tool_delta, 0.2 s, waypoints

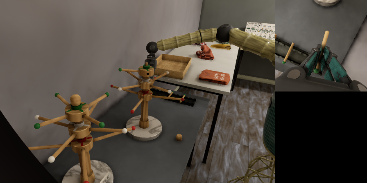R 92 595 1294, -7 97 -23, -96 0 29, 10. Camera 756, 1 47 88, 100 -2 0

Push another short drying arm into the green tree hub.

R551497471503496489490
